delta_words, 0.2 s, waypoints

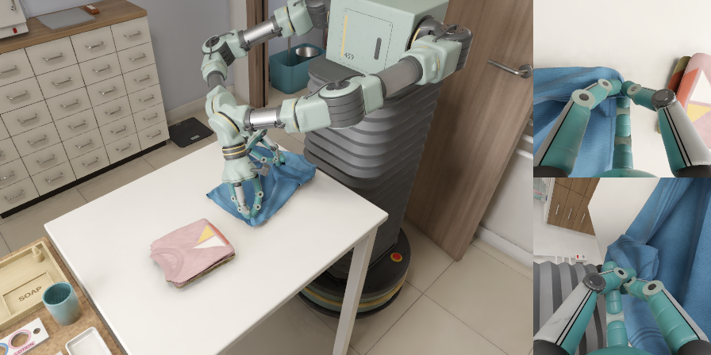R 36 745 951, 73 51 -45, -42 86 29, 15, tips 0 11 140, -20 6 135, -2 -14 141. L -49 757 756, 20 88 -42, -16 -40 -90, 0, tips 0 7 148, 8 -4 149, -6 -2 149. Base. Camera 1642, 0 65 76, 100 0 0

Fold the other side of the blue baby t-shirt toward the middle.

R left 9 down 16 away 9 tipnear 5 ccw 2 tipright 6 open 22t500511489i496481489m528500479 L left 11 down 10 away 10 tipnear 5 tipright 5 open 42t500472481i464521468m535519468 B501500500
